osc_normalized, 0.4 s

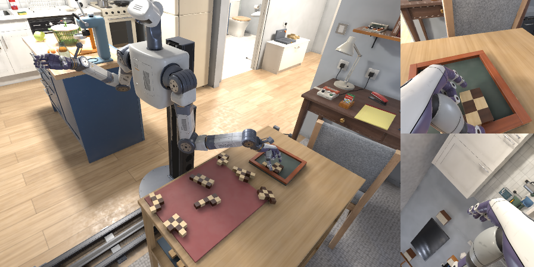R 434 -286 463, 45 88 15, 80 -47 37, 96, tips 15 -12 123, 21 106 124, 4 106 125, -13 107 122, -28 104 102. L -208 632 46, 0 57 -82, 100 0 0, 51, tips 15 -2 124, 15 -92 125, 6 -43 74, -10 -40 65, -22 -39 59. Base. Camera 720 955 883, -59 -55 -60, -71 71 5

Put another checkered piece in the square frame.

[0.000, 0.000, 0.000, 0.000, 0.000, 0.000, -1.00, 0.000, 0.000, 0.000, 0.000, 0.000, 0.000, 0.000, 0.000, 0.000, 0.000, 0.000, 0.000, 0.000, 0.000, 0.000, 0.176, -0.295, 0.242, -0.030, 0.007, 0.242, -0.08, 0.000, 0.000, 0.000, 0.000, 0.000, 0.000, 0.000, 0.000, 0.000, 0.000, -0.006, 0.000, 0.000, 0.000, 0.000, 0.000, 0.000, 0.000]
